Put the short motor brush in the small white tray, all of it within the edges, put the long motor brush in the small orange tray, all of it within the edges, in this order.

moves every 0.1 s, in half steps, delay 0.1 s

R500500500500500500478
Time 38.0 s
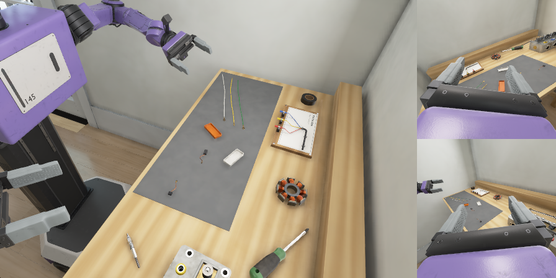C545 R446591310588507547548495412094e318610296 L500603441569507428432539438094e406603542

R504504504496498503500
R513510513493496505500
R525518526488490510500
R537526538483486516500
R546536547479482521500
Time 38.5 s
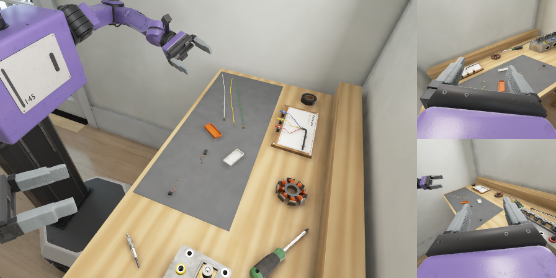C545 R450594314585514551552492415072e322605292 L500603441569507428432539438094e406603542

R551542555475482523500
R555546556472480524500
R554548558471480526500
R555550556471478526500
R552554557471478526500
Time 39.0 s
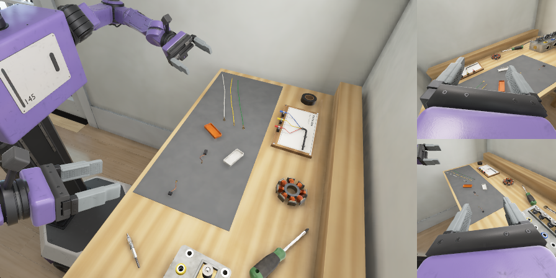C545 R462604326571540558567487427072e340590283 L500603441569507428432539438094e406603542

R551556555471478526500
R547556553471480526500
R546558552472480524500
R544560551472480524500
R543564548472480524500
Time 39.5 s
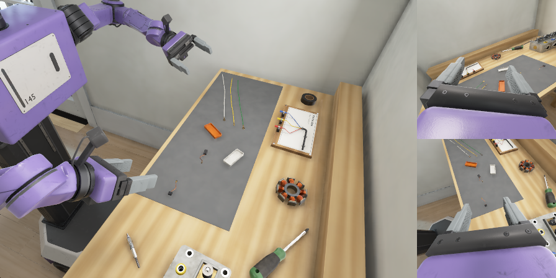C545 R473617339551565557581487442072e364576283 L500603441569507428432539438094e406603542

R540566545471480526500
R537570543471478526500
R532574538471478526500
R527576536472480524500e600488550
R521576529473480522500
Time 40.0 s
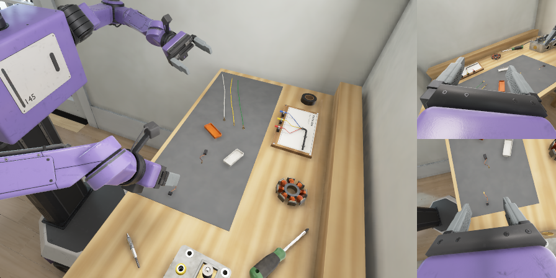C545 R481633348527584547591494459072e389568293 L500603441569507428432539438094e406603542

R513568522477482520500
R506558514481486515500
R503542508486490511500
R500526504490494506500
R500514500
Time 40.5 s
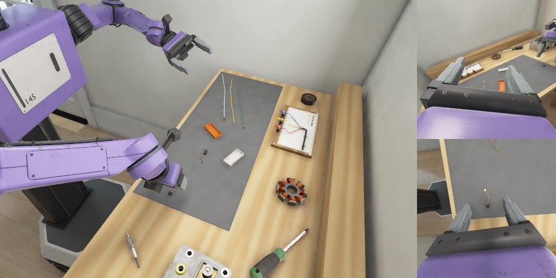C545 R483645351512592537595499470072e402569301 L500603441569507428432539438094e406603542

hold
R500502500
R500500500500500500500
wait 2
R499510502500500500460
R501520503500500500460
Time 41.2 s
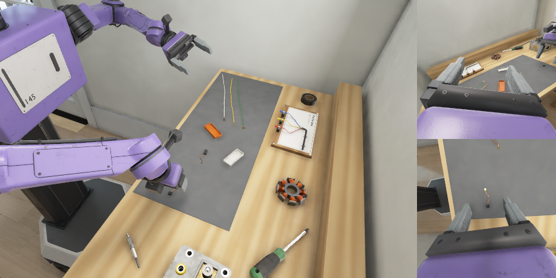C545 R483646351512593536595500470072e402569301 L500603441569507428432539438094e406603542

R500532504500502500460e509518500
R503536504500502500480
R501534503
R501528503
R499518502
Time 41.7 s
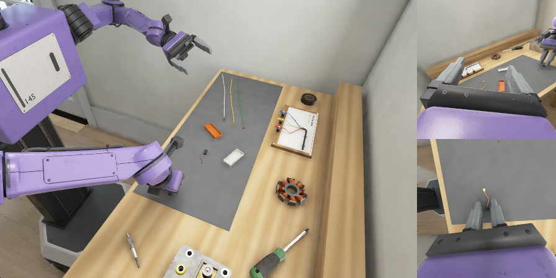C545 R483653352512593536595500469022e404572302 L500603441569507428432539438094e406603542

R499510502500502500500
R500504500
hold
hold
R500500500500500500478
hold
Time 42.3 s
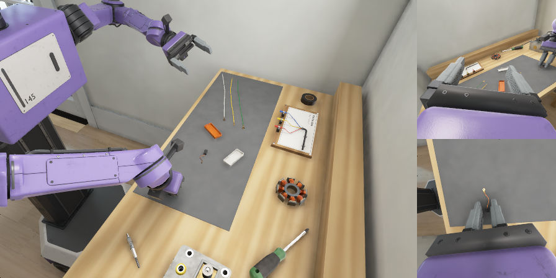C545 R483655352512593536595500468022e405573302 L500603441569507428432539438094e406603542

hold
hold
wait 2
R502482501500504500500
R509464504501508498500
R525444517503514499500
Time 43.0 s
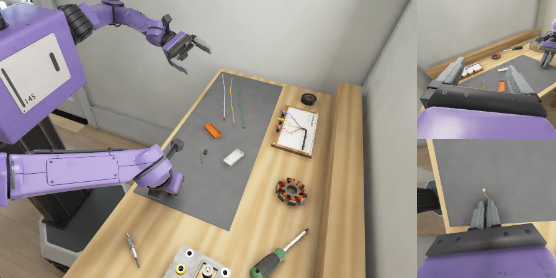C545 R483653352512593536594500467009e404571302 L500603440569507428432539438094e406603542

R543440530505518498500e517480524
R567446545505522498500e536490540
R584460555505524498500
R594478563504526496500
R597490566504528496500
